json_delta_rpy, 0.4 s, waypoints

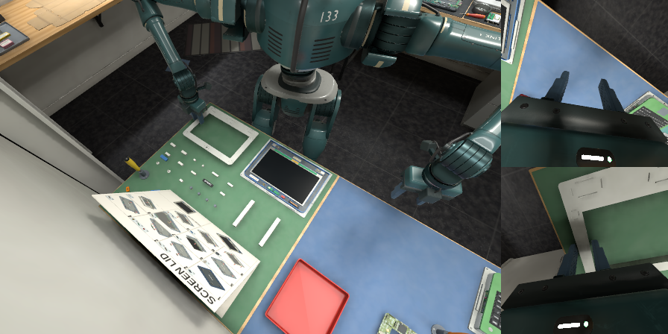R 184 -374 28, 0 0 -100, 31 95 0, 28. L 366 400 174, 0 1 -100, -4 100 1, 56. Base. Camera 719 87 802, -43 -19 -88, -33 94 -4

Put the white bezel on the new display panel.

{"right": {"position": {"x": 0.1, "y": 0.0, "z": 1.5}, "grip": 0.00}, "left": {"position": {"x": 0.0, "y": 0.0, "z": 1.5}}, "base": {"forward": -0.1, "left": 0.0, "turn_left": 0.0}}
